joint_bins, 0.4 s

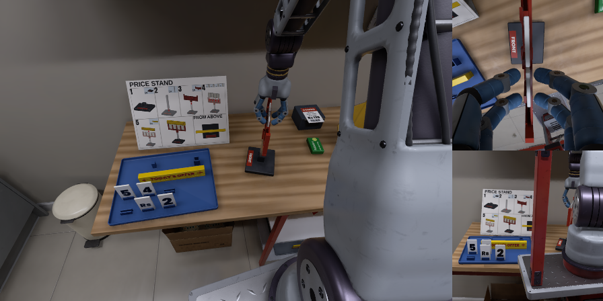R joints 14 27 111 -1 42 104, 702 -128 1070, 0 -1 -100, -46 -89 1, 16, tips 18 -16 146, 18 16 146, -18 16 146, -18 -15 146. Torso joints 534. Base. Head -17 47. Camera 213 167 1505, 65 -19 -73, -29 -96 0

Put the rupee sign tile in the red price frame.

126 119 125 128 140 126 34 128 129 129 128 127 129 128 127 129 128 129 129 128 128 128 128 128 128
